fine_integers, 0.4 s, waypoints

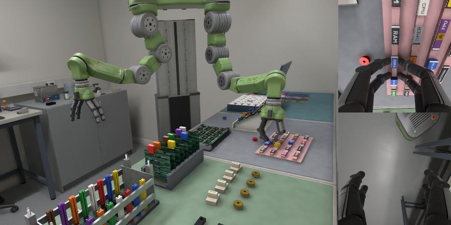R 228 -519 140, 0 0 -100, 57 82 0, 126, tips 18 -74 147, 18 74 147, -18 74 147, -18 -74 147. L 499 254 23, 9 -10 -99, 77 64 0, 14, tips 18 14 146, 18 -16 146, -18 -14 146, -18 14 146. Base. Camera 1348 -353 425, -95 19 -26, 21 98 -6
22777,-51895,14020,-9397,-29936,-16,12610,1842,-7384,14667,1842,7367,14673,-1842,7367,14672,-1842,-7366,14673,49925,25415,2335,12848,27278,-835,1391,1846,1437,14637,1842,-1554,14618,-1842,-1366,14639,-1842,1369,14639,0,0,0

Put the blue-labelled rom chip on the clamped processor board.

22784,-51942,14004,-9322,-29967,-87,12610,1842,-7381,14669,1842,7362,14675,-1842,7362,14675,-1842,-7362,14675,49792,25342,3536,12877,27343,-846,0,1845,1064,14533,1842,-963,14414,-1842,-790,14442,-1842,793,14443,3,-6,0
